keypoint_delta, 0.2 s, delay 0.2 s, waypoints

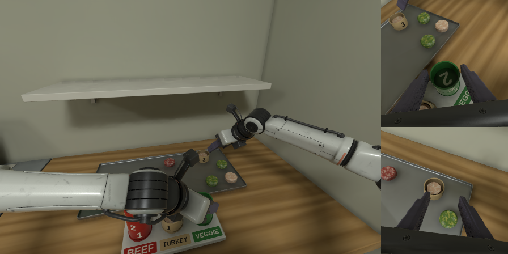R 115 364 598, -31 72 62, 89 0 45, 60. L 35 385 340, 40 72 57, 82 0 -58, 68. Base. Camera 466, 0 41 91, 100 0 0

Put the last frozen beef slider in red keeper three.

R491496501499500498498500500 L500483500500501500500501500
